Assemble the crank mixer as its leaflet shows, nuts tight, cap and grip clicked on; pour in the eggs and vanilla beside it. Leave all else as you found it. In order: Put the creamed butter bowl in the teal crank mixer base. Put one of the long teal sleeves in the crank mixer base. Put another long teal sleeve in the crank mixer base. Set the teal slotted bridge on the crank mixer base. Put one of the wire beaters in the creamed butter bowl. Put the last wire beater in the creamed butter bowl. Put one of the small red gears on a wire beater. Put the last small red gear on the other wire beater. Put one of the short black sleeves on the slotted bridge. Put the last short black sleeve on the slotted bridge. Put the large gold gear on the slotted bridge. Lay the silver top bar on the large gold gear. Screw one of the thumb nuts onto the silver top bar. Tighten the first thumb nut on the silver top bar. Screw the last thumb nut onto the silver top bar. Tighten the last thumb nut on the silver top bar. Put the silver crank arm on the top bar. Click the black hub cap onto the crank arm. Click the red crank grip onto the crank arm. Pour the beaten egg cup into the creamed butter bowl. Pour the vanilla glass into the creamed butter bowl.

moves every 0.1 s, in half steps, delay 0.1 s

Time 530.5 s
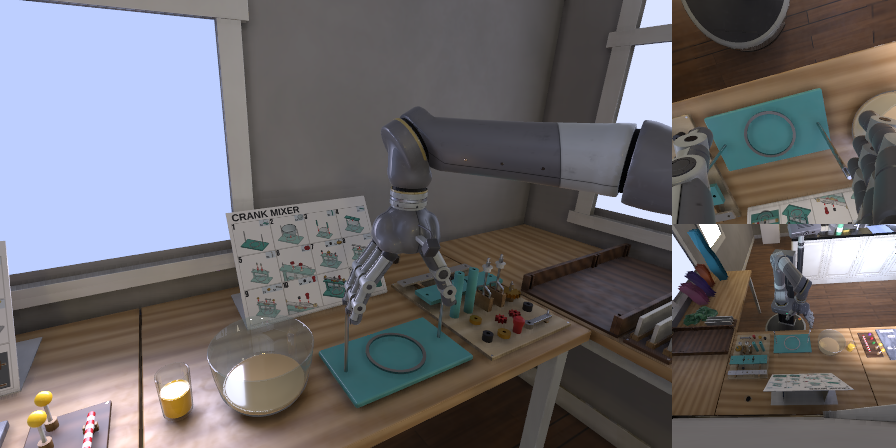C519 R528585390500600500401500484152t500408676i530590678m500590678r470590678e600525324

hold
R500498500
R500492500e500492500
R500482500e500482500
R500474500e500474500
R500470500e500468500
R500462500e500462500
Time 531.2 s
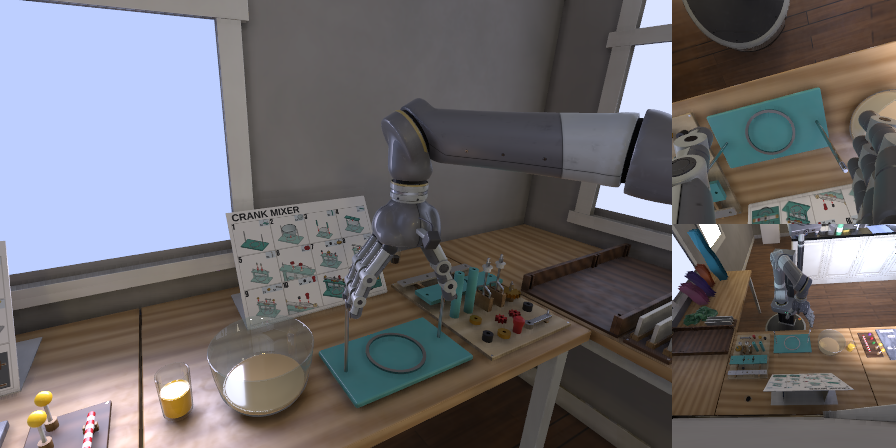C519 R528581390500600500401500484152t500408676i530590678m500590678r470590678e600522324

R500454500e500460500
R500448500e500460500
R500454500e500460500
R501458499e500460500
R501460499e500460500
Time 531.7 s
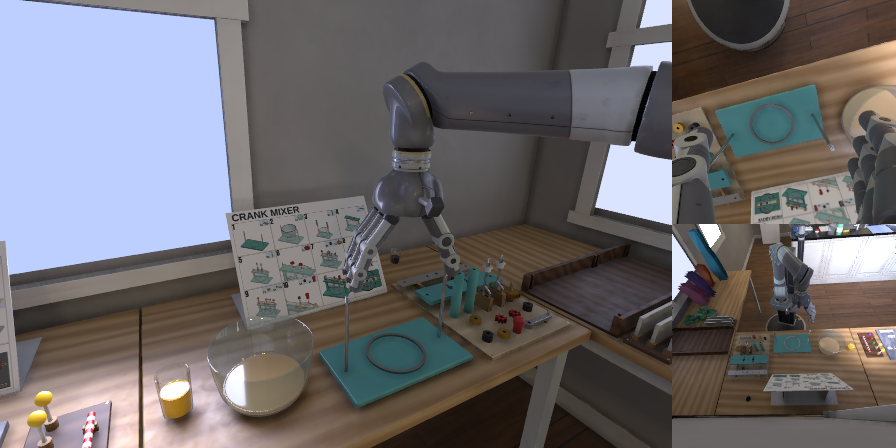C519 R528568390500600500401500484152t500408676i530590678m500590678r470590678e600511324

R500460500e500460500
R500464500e500460500
R500462500e500460500
R501458501e500460500
R501460501e500460500
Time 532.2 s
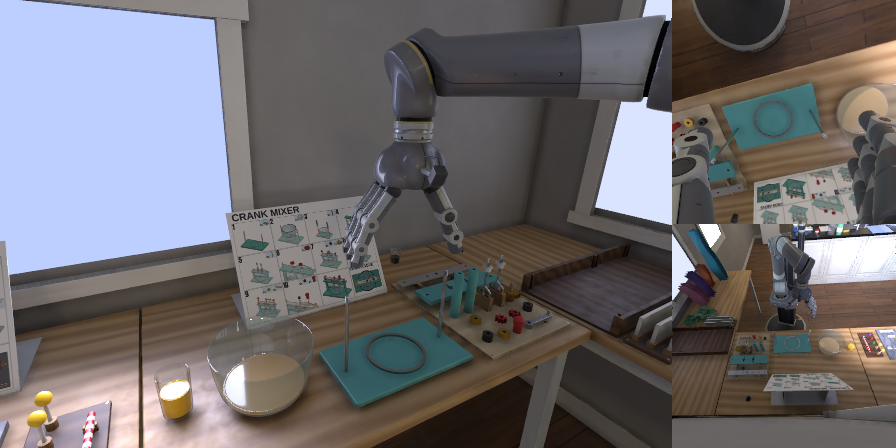C519 R528556390500600500401500484152t500408676i530590678m500590678r470590678e600497324

R500464500e500460500
R500460500e500460500
R500458500e500460500
R500458500e500460500
R500460500e500460500
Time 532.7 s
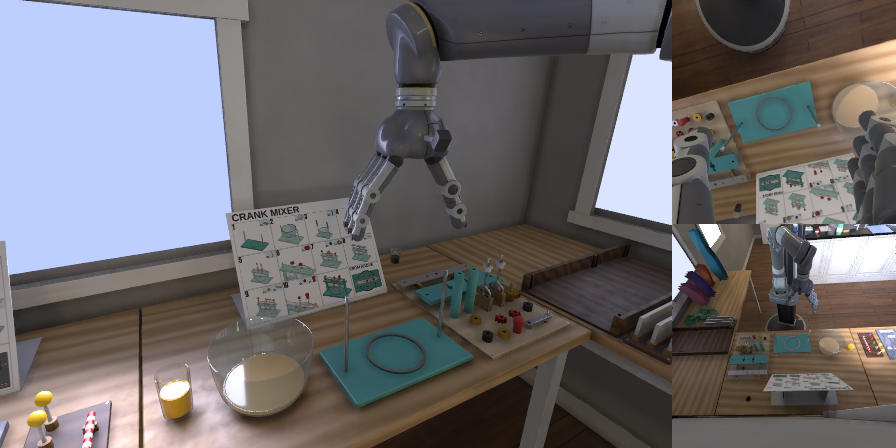C519 R528546390500600500401500484152t500408676i530590678m500590678r470590678e600488324

R500462500e500460500
R501460499e500460500
R501462499e501460499
R500462500e500460500
R500460500e500460500
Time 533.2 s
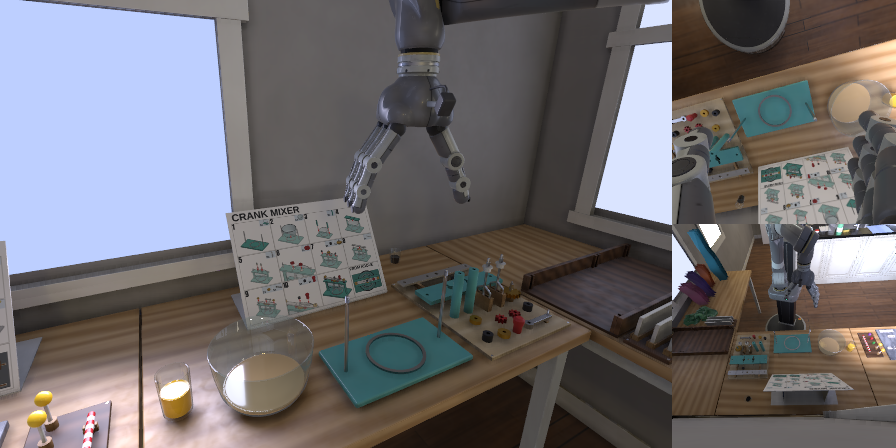C519 R528534390500600500401500484152t500408676i530590678m500590678r470590678e600475324

R500460500e500460500
R500458500e500460500
R500458500e500460500
R500460500e500460500
R500462500e500460500
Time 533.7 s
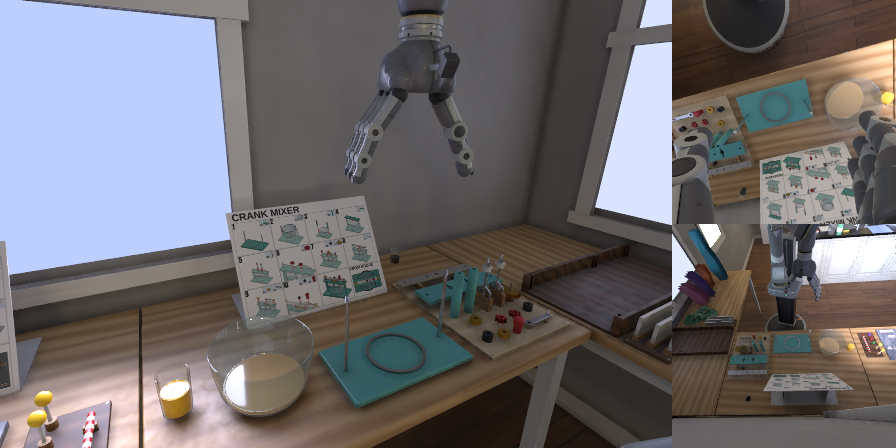C519 R528523390500600500401500484152t500408676i530590678m500590678r470590678e600466324

R500460500e500460500
R501460501e500460500
R501464501e501460499
R500472500e501460499
R500480500e501470499
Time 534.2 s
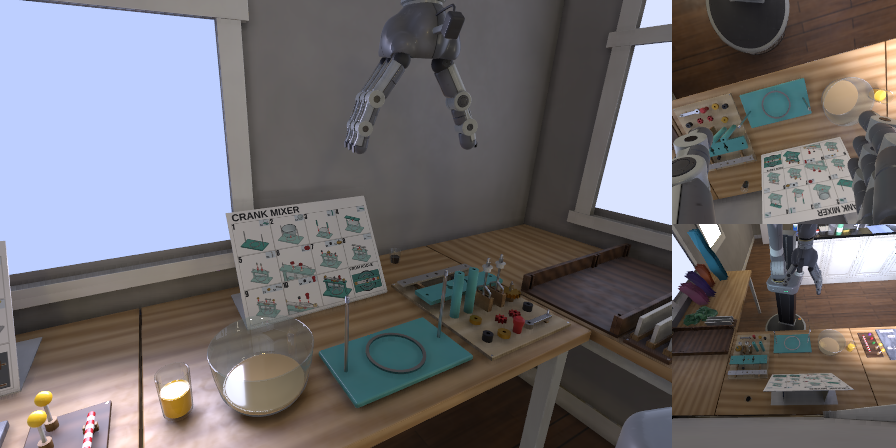C519 R528512390500600500401500484152t500408676i530590678m500590678r470590678e600452324

R500488500e501484499
hold
hold
hold
E488504
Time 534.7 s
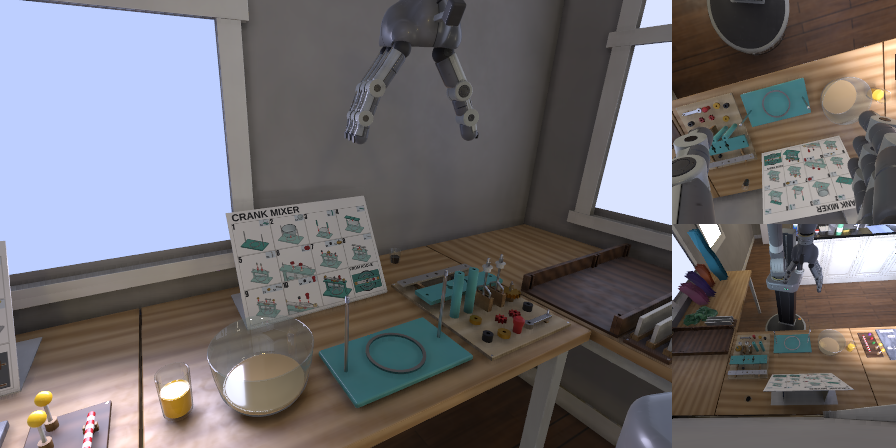C519 R528510390500600500401500484152t500408676i530590678m500590678r470590678e600450324

E462514
E429526
E404535
E397537
E410533
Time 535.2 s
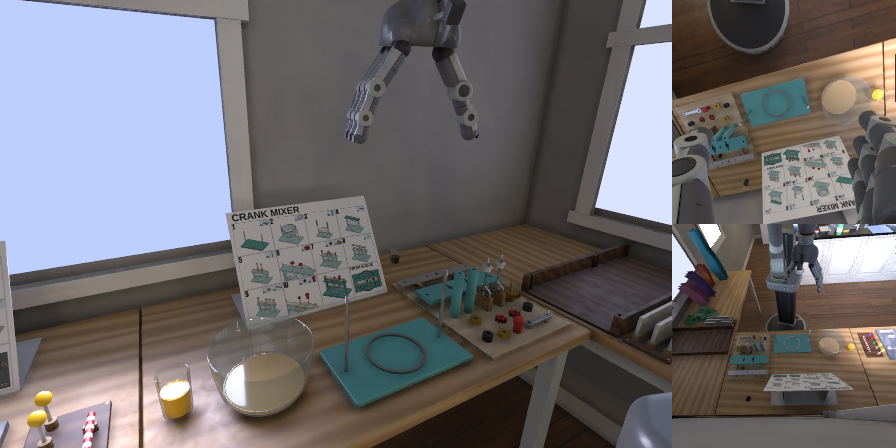C519 R528510390500600500401500484152t500408676i530590678m500590678r470590678e600450324

E440522
hold
hold
hold
hold
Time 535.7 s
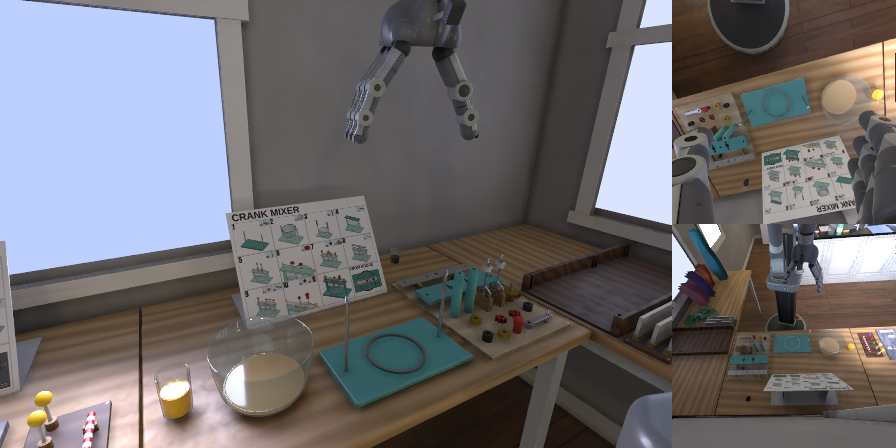C519 R528510390500600500401500484152t500408676i530590678m500590678r470590678e600450324

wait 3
B507500492
B520500476
R503502509 B534499459
B544498447
B548497442
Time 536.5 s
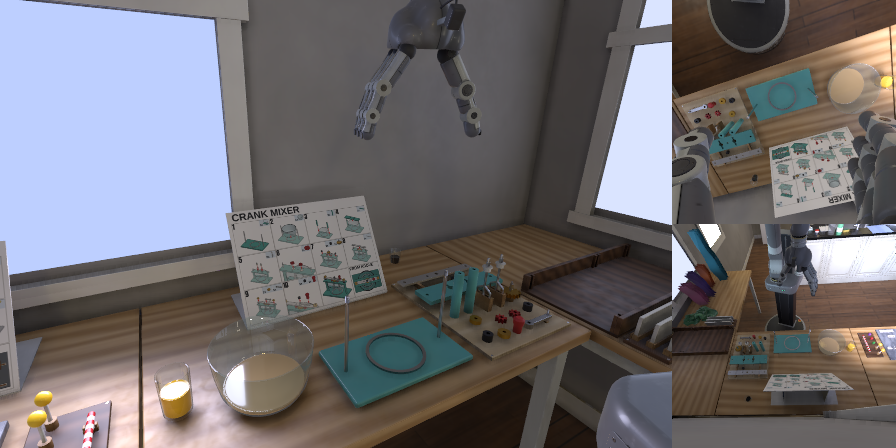C519 R534509404500600501400500491152t500408676i530590678m500590678r470590678e602450333

B545498445
B537498457
B525499471
B510500489
R495496492
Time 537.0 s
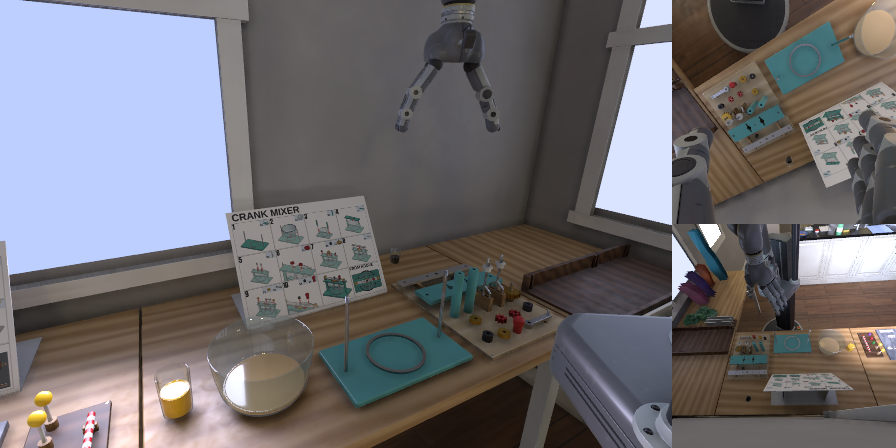C519 R556510440500600499400500509152t500408676i530590678m500590678r470590678e609450357

hold
R500500500
hold
hold
hold
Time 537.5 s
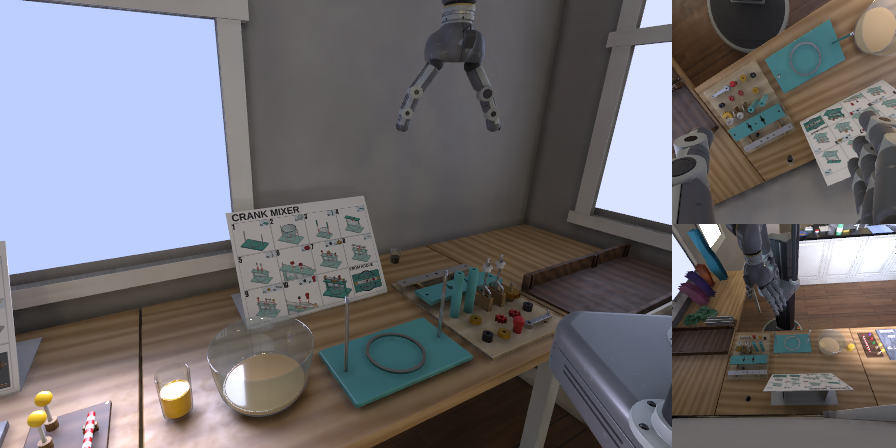C519 R555510440500600500400500509152t500408676i530590678m500590678r470590678e609450357

hold
R498502500
R483510489
R462524479
R441542469500502500500
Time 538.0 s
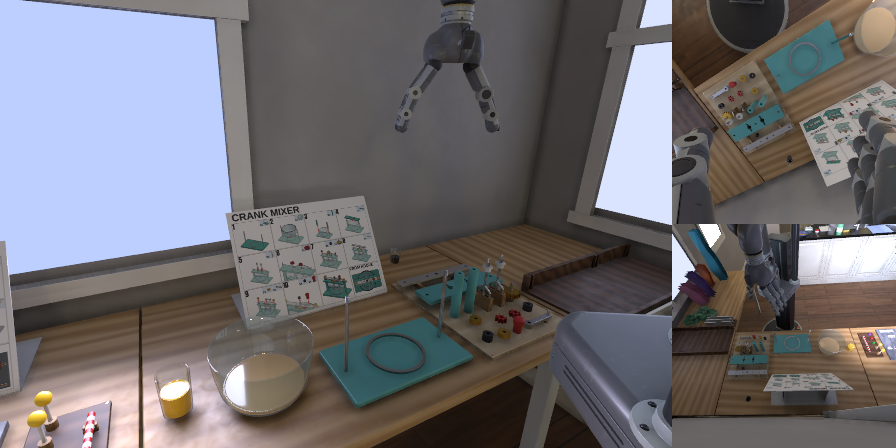C519 R554510439500600500400500509152t500408676i530590678m500590678r470590678e609450357

R428558462500504500500
R420568457500506500500
R416570453500508502500
R418572455502510502500
R418572455502510502500
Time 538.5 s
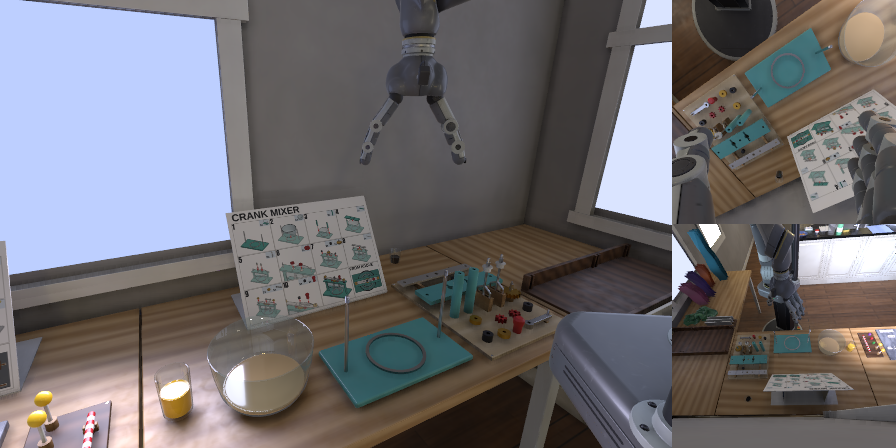C519 R534527428501600499401501514152t500408676i530590678m500590678r470590678e604452359

R418572455500510502500
R418574457500512502500
R418574457500512502500
R418574455500512502500
R416574455500514502500
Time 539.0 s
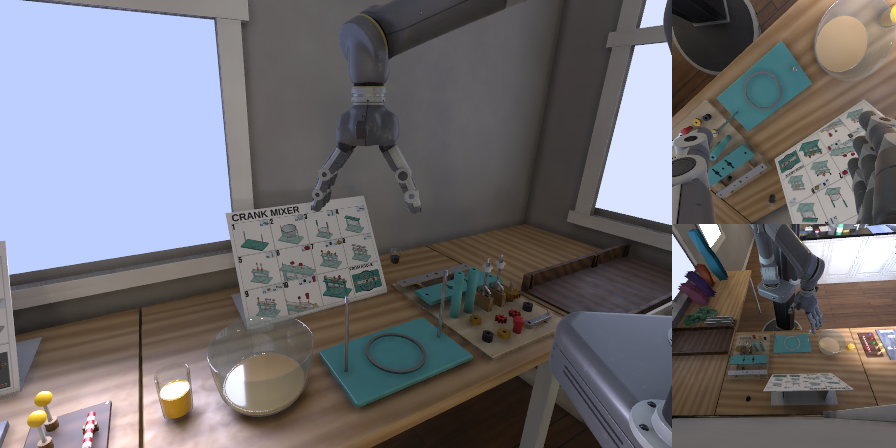C519 R511548416501600500403501525152t500408676i530590678m500590678r470590678e593456367

R418574457500514502500
R420576457502512502500
R418576457502510504500
R418576459500510504500
R420576461500508502500
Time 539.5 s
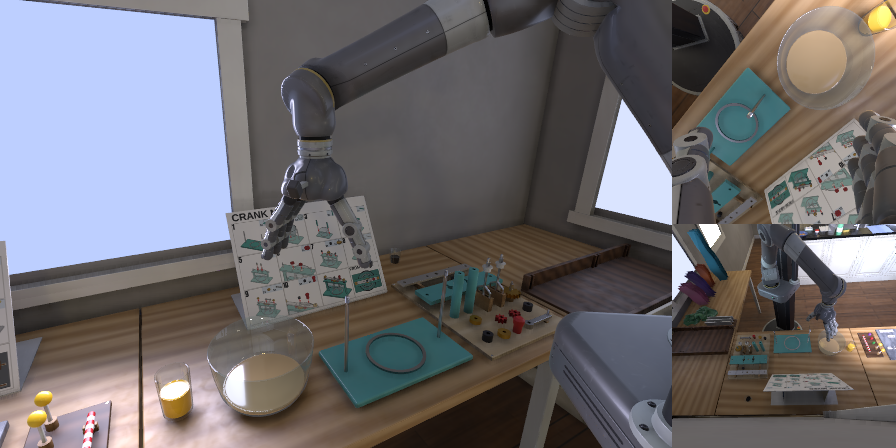C519 R488569403501600500407501537152t500408676i530590678m500590678r470590678e575467374

R424576460500506502500
R429572464502506502500
R445558473
R462542479
R477524490500500504500
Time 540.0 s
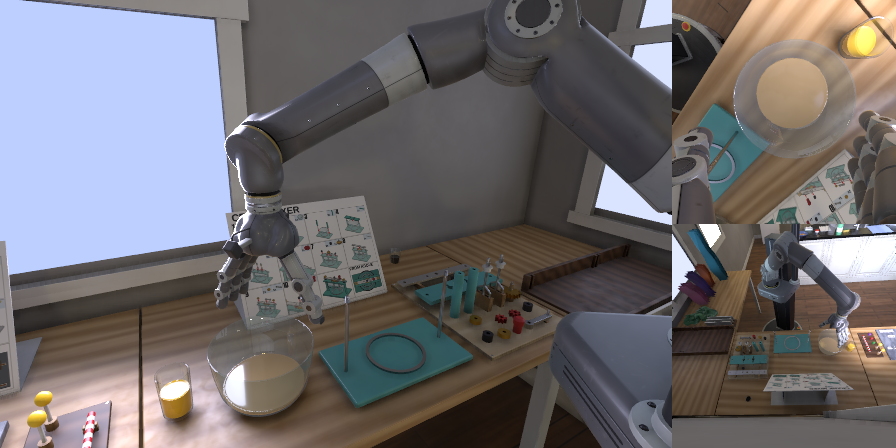C519 R468589393502600500410502543152t500408676i530590678m500590678r470590678e556481375

R490514497
R496508498
R498506500
R498502500
hold
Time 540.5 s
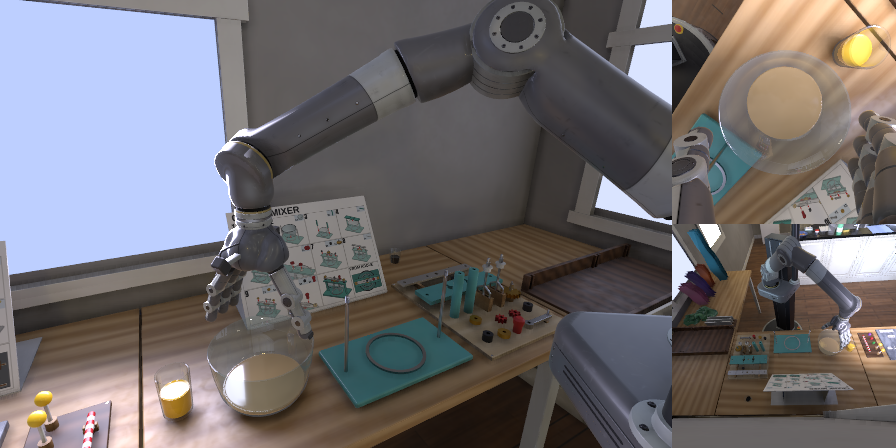C519 R464593391500600500410500543152t500408676i530590678m500590678r470590678e553484375

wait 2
Rt500498499i500502499m500502499r500502499
Rt500491495i500509495m500509495r500509495
Rt500482488i500519489m500519489r500519489
Rt500476482i500523485m500523485r500523485
Rt500479483i500520486m500520486r500520486
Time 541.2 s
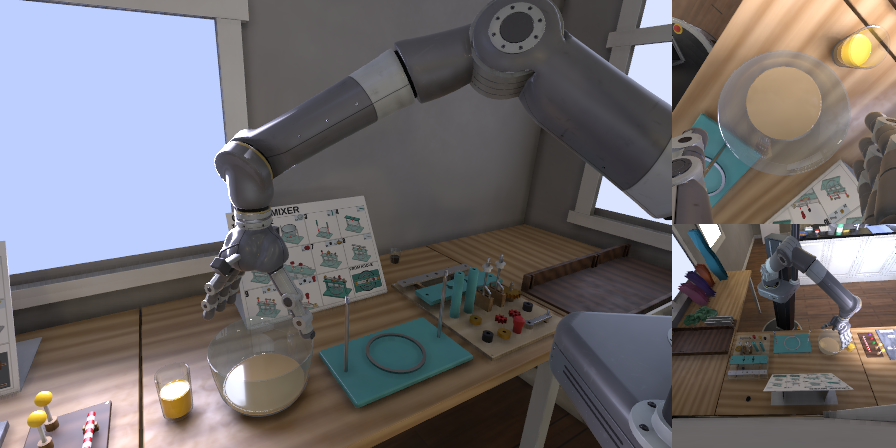C519 R464593391500600500410500543152t500400672i530599674m500599674r470599674e553484375

Rt500487489
Ri500505496
hold
hold
R500520500
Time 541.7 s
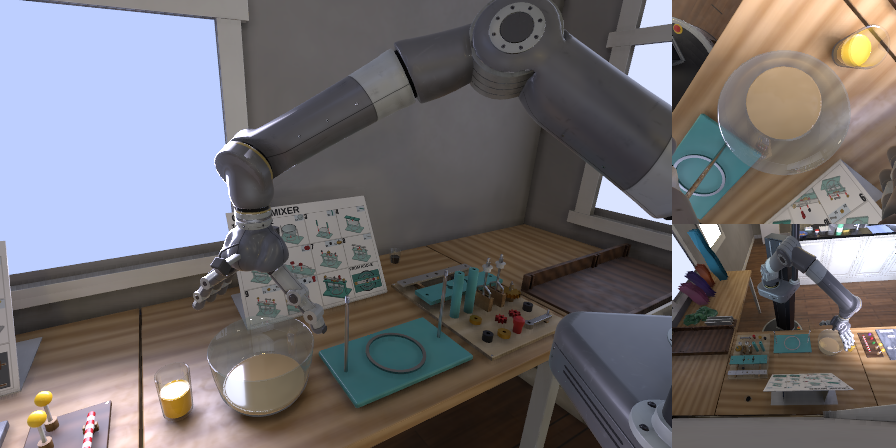C519 R464593391500600500410500543152t500380656i530618660m500618660r470618660e553484375

R500540498
R498554498
R498556500
R500552500
R502542500
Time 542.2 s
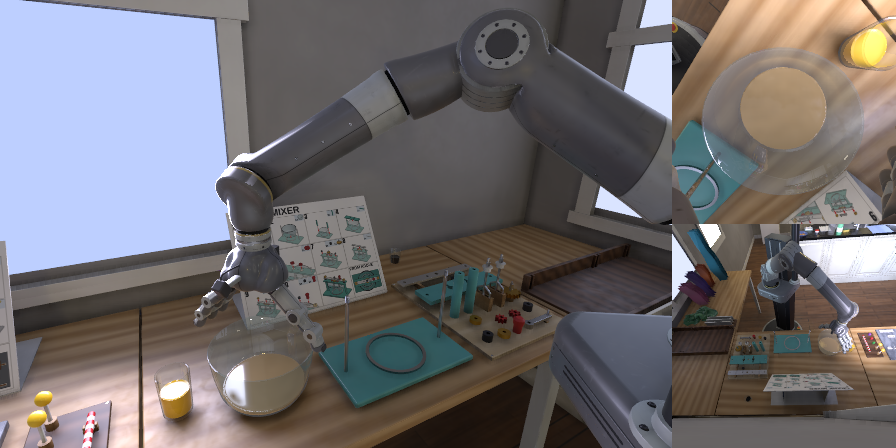C519 R464604391500600500410500543152t500380656i530618660m500618660r470618660e550489377

R502528500
R500516500
R500510500
hold
R502502498
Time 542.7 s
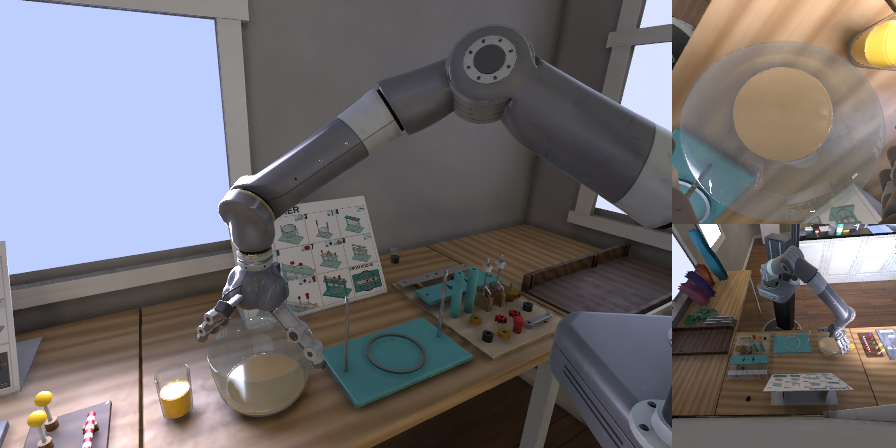C519 R464612391500600500410500543152t500380656i530618660m500618660r470618660e548493378

hold
R500500500
hold
Rt500505505i500495503m500495503r500495503
Rt500506505i500494503m500494503r500494503
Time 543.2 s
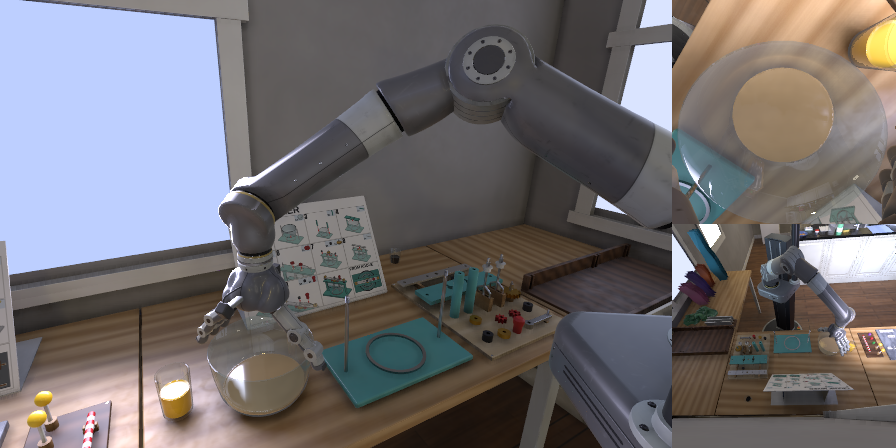C519 R464612391500600500410500543152t500380656i530618660m500618660r470618660e548493378

Rt500507506i500494503m500494503r500494503
Rt500507505i500495503m500495503r500495503
Rt500505504i500495504m500495504r500495504
Rt500499500i500495504m500495504r500495504
Ri500495504m500499500r500495504
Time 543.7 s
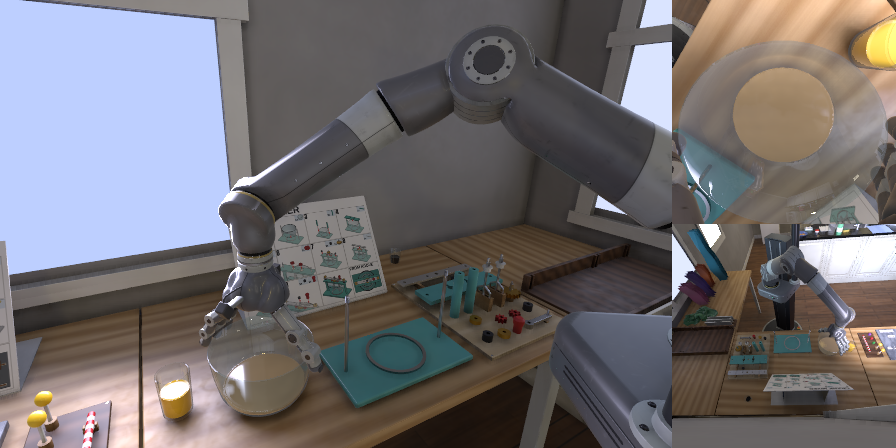C519 R464612391500600500410500543152t500387662i530610665m500610665r470610665e548493378

Rt500499499i500495504m500500499r500495504
Ri500495504r500495504
Ri500494504r500494504
Rt500502502i500499501m500501500r500499501
Rt500512508i500494503m500496503r500494503
Rt500523513i500488505m500490506r500488505
Rt500531515i500482507m500485507r500482507
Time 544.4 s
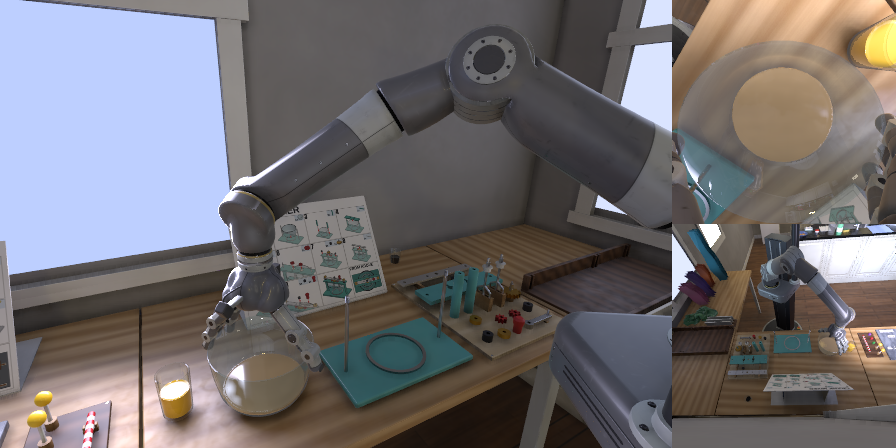C519 R464612391500600500410500543152t500386662i530604671m500610665r470603671e548493378

hold
Rt500530514i500483507m500486507
Rr500484507
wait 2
R500494500
R500484500
R500460500
R500432500
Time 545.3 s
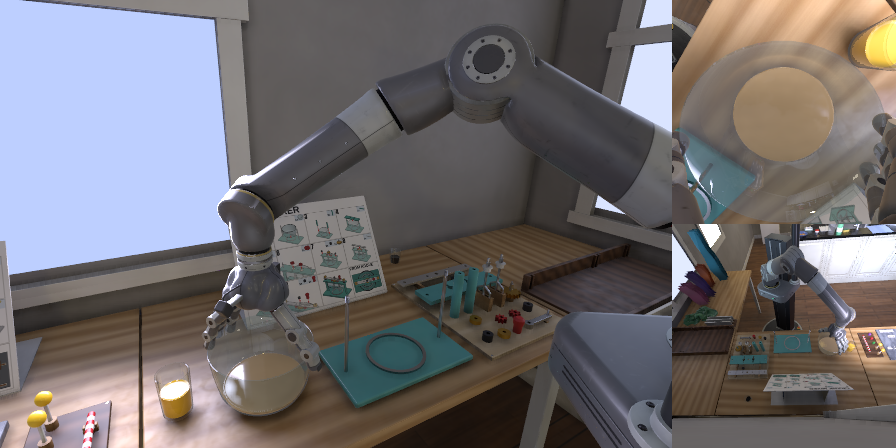C519 R464611391501600500410501543152t500389663i530601671m500607666r470601671e548493378

R502408500500504502500
R502392500500508500500
R504386502500510500500
R506386501500512500500
R512388503500514498500
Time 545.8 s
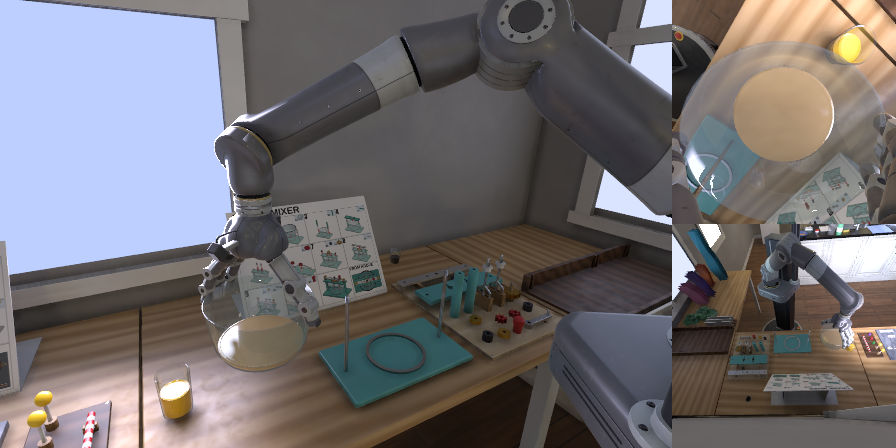C519 R464585391499600500412500548152t500389663i530601671m500607666r470601671e555482374

R521390506500516498500
R535396513500518500500
R552404520500520500500
R570422524500520498500
R583440527500522498500t500528513m500485507r500483507
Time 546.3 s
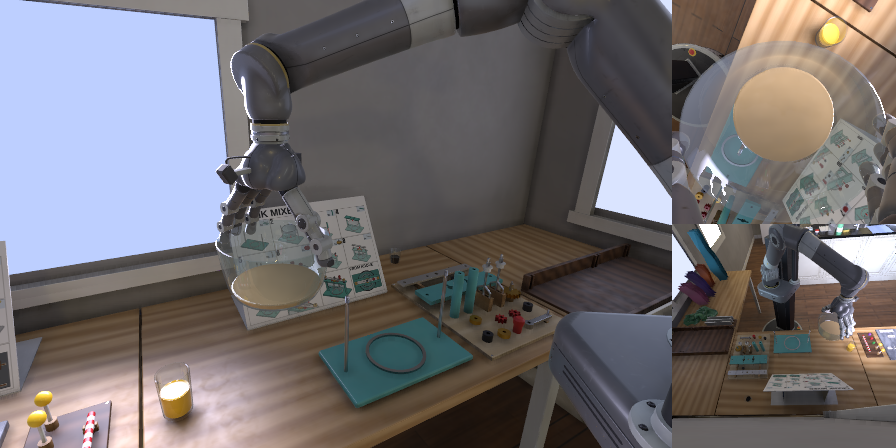C519 R474558395499600500422499563152t500389663i530601671m500607666r470601671e566470368

R593458532500522498500
R601472533500522500500
R601486535500522500500
R601494533500522498500
R599504534498522498500
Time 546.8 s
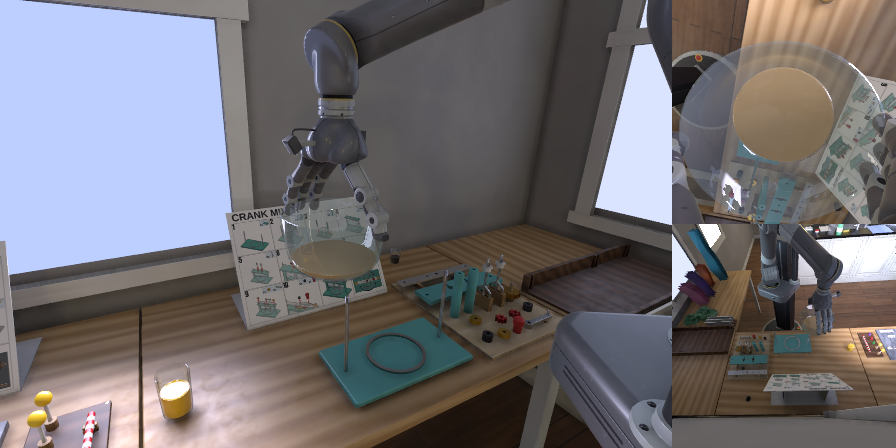C519 R503551404499600501439499579152t500389663i530601671m500607666r470601671e589455360

R599514534498520498500
R595528534500518498500
R587542531500516498500
R570562522500514498500
R552580518500512498500
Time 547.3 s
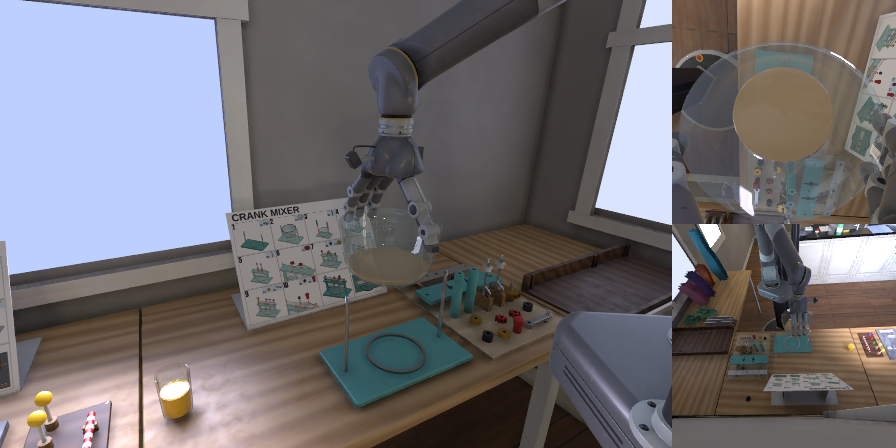C519 R526560412499600500452500588152t500389663i530601671m500607666r470601671e598452356

R529592510500510500500
R512596503500506500500
R504592500
R500584498
R500568498502500500500
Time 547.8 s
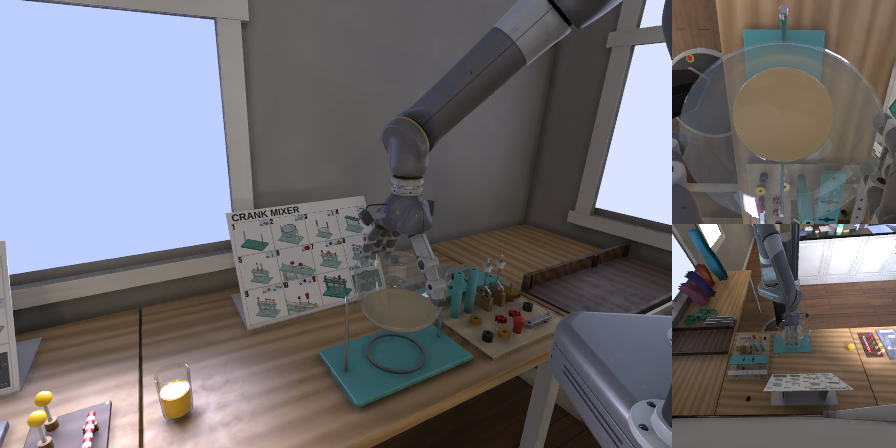C519 R532587414500600499458501591152t500389663i530601671m500607666r470601671e593456365

R500548498
R500528498
R500514500
R500506500
R502500500
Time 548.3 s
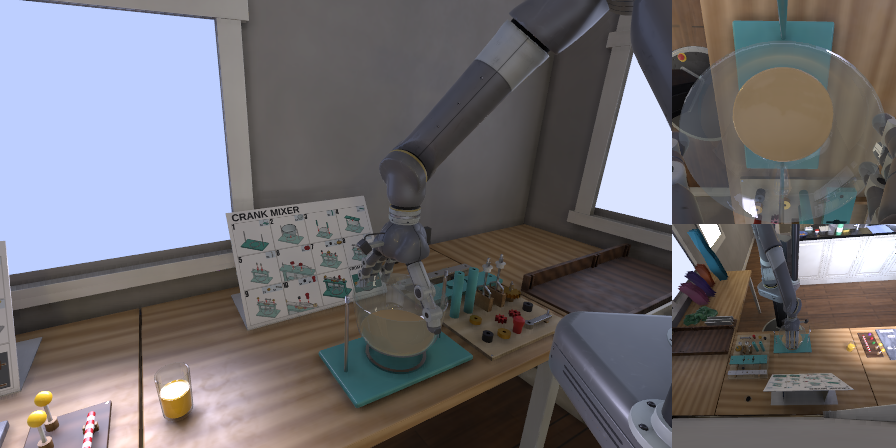C519 R532599414500600500458500591152t500389663i530601671m500607666r470601671e588460372

R502496500t500527513i500483507
hold
hold
R500510498
R500526498
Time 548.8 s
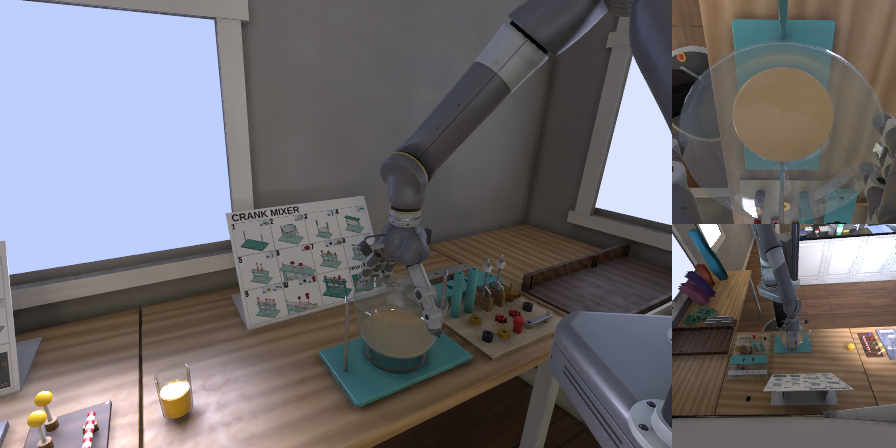C519 R532600414500600500458500591152t500389663i530601671m500607666r470601671e588460372

R500522498
R500508498
R502502498
R502506498
R500506500
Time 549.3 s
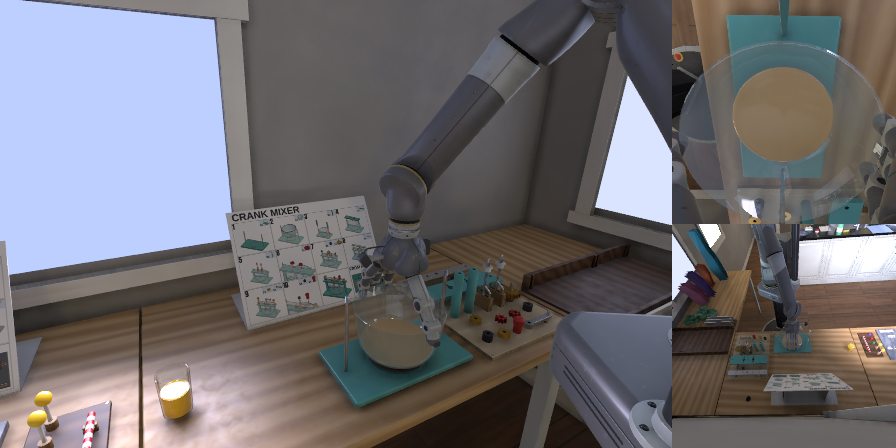C519 R532606414500600500458500591152t500389663i530601671m500607666r470600671e585463375

R500504500
R502500498
Rt500526513m500485508
hold
R500496500
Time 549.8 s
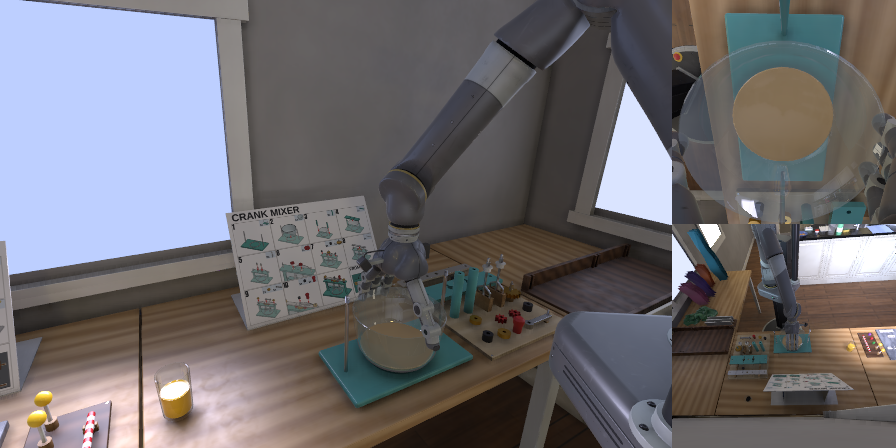C519 R532608414500600500458500591152t500388663i530600671m500607667r470600671e584464376

R500500500t500520511i500487506m500489506r500488506
Rt500507504i500496502m500496502r500496502
Rt500500499i500501499m500501499r500501499
Rt500499499i500503498m500503498r500502498
Rt500497498i500503497m500504498r500503497
Rt500496497i500504497m500505498r500504497
Rt500495495i500514491m500507496r500515491
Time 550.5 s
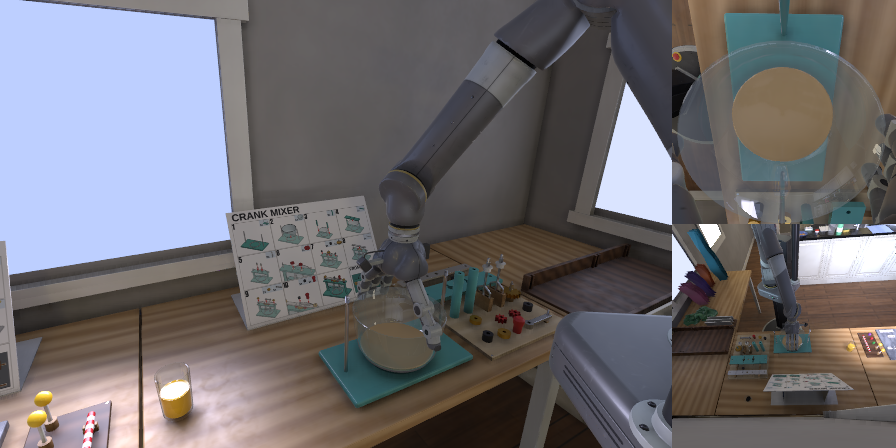C519 R532608414500600500458500591152t500385660i530603669m500611664r470603669e584464376

Rt500496496i500514492m500506497r500514492
Rm500505497
Rr500504497
R502496500
R502478500i500501499
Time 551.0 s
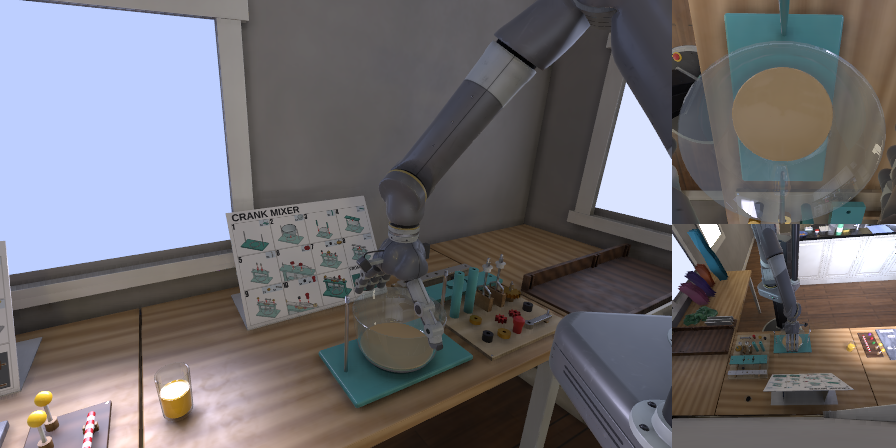C519 R532607414500600500458500591152t500381656i530618661m500618660r470618661e584464376

R500456500
R500444500
R500444500
R500460500
R500478500
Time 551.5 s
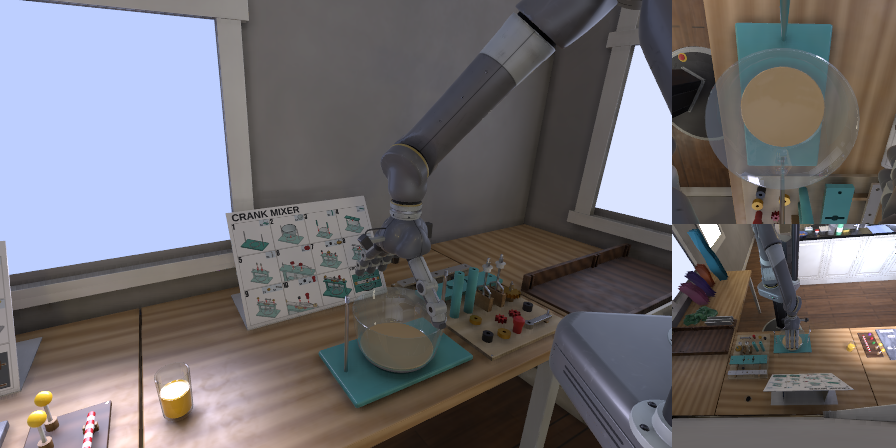C519 R532595414500600501458499591152t500381656i530618660m500618660r470617661e589459370

R500490500
R500494500
hold
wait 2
Rt500501501m500499501r500502499
Rt500507507i500503499m500492506r500503499
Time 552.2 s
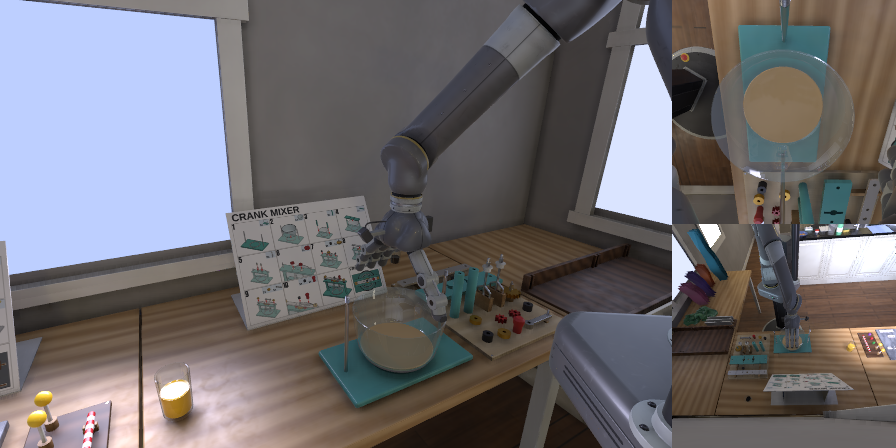C519 R532593414500600500458500591152t500381656i530618660m500618660r470617661e590458369

Rt500517514i500505498m500483512r500501500
Rt500524517i500505498m500476515r500503499
Rt500521514i500503498m500480512r500501500
Rm500487507r500502499
Rr500503498
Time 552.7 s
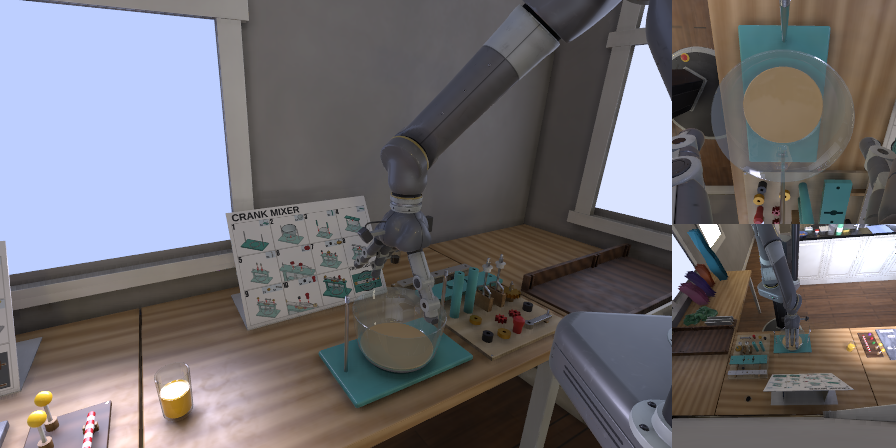C519 R532593414500600500458500591152t500404674i530622659m500593677r470622659e590458369

hold
Ri500503497
R500488502t500509500i500505496m500491500
R502470502t500513500m500487500
R513452509t500512500m500489500
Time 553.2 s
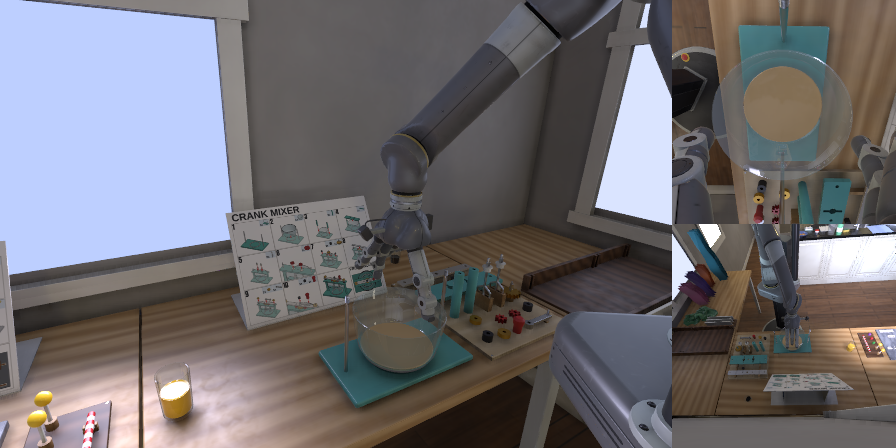C519 R532591414500600500458500591149t500412676i530621660m500585678r470625657e591458368

R528436524t500509500m500489500
R550440542t500508500m500489500
R571462560t500507500m500489500
R582486571498502500500t500506500m500489500
R585506575t500507500m500489500
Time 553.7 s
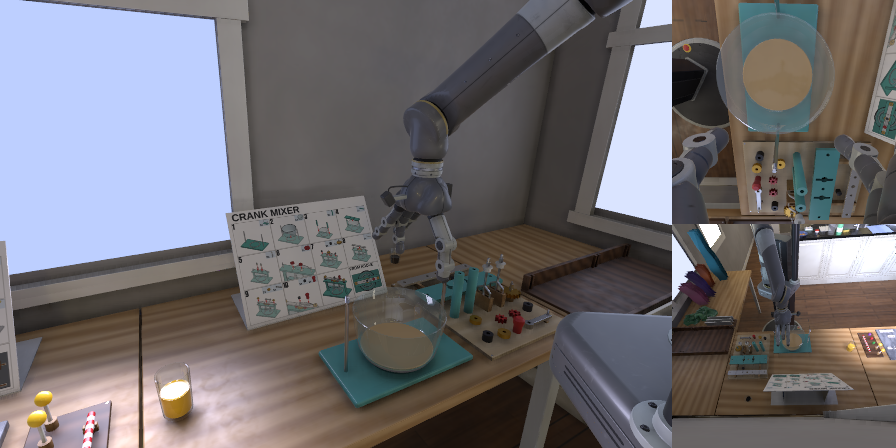C519 R547578427500600500458500591115t500427677i530623659m500565678r470625657e601454364

R585522573t500507499m500488500
R584532571t500508499m500488500
R578536568t500508500m500489500
R572540562t500509500m500495500
R558538549t500509500m500496500
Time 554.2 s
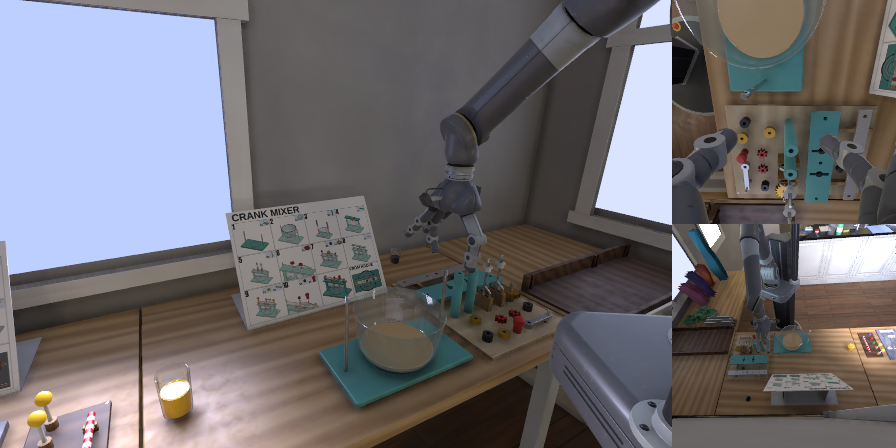C519 R568585445500600499458501591090t500436676i530623658m500550678r470625657e604457373

R543532534t500510500
R526522520t500510500
R513514511t500500499m500495500
R506508505t500510499i500499501m500479497r500497503
R502506502t500501500i500502498m500498500r500499500
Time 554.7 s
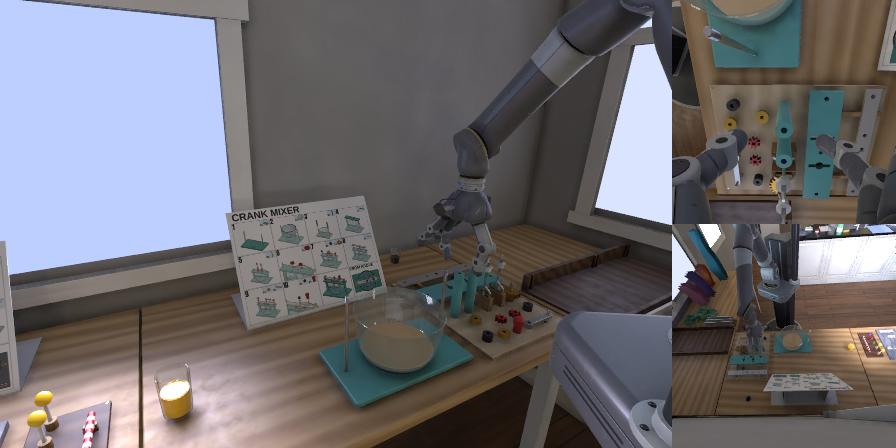C519 R577592452500600499459500591075t500447676i530623659m500545678r470625657e606461381

R500504500t500504500m500506500
Rm500511501r500502498
hold
Ri500503497
hold
R500510500t500508500i500502498m500491500
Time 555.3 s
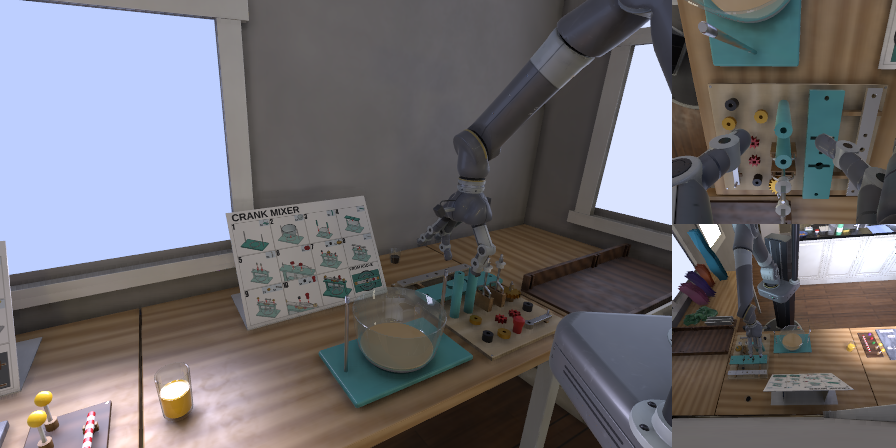C519 R577593452500600500459500591072t500451676i530623659m500546678r470625656e606461382

R500528502t500512500m500488500
R498540502t500512500m500488500
R498542502t500511500m500495500
R500534498t500505500m500495500
R502520498t500501500m500499500
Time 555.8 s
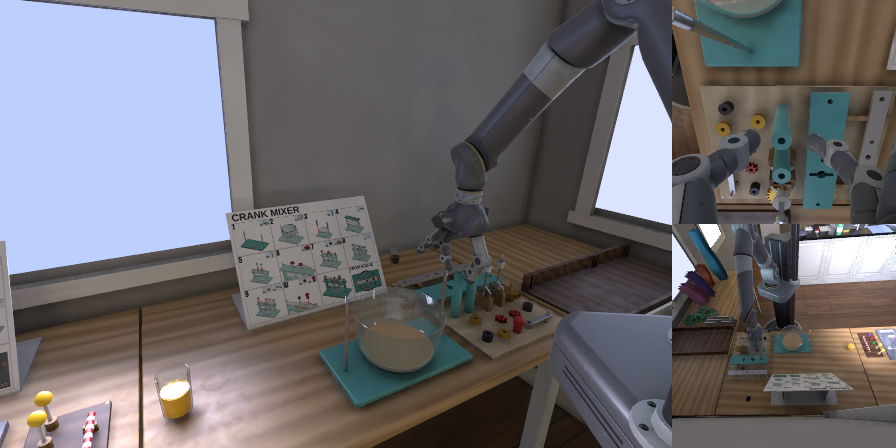C519 R576601453500600500459500591048t500463676i530622660m500534678r470625656e605464386

R502510500t500507498i500501499m500487497r500497503
R500506500t500502500i500503497m500498500r500500501
R500504500t500509498i500501499m500488497r500497503
Rt500499501i500505496m500504501r500501499
Rr500501499
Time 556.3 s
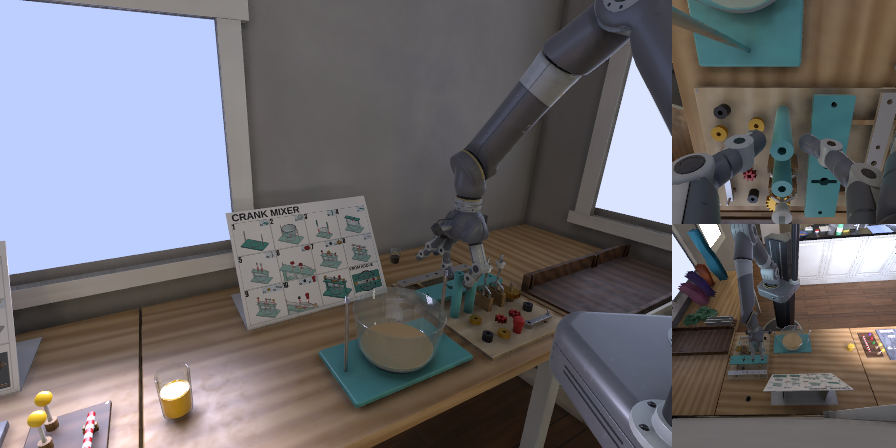C519 R576604453500600500459500591034t500469675i530621661m500526677r470624658e604465388

Ri500504497
hold
Rt500505500m500496500
Rt500505500
Rt500505500
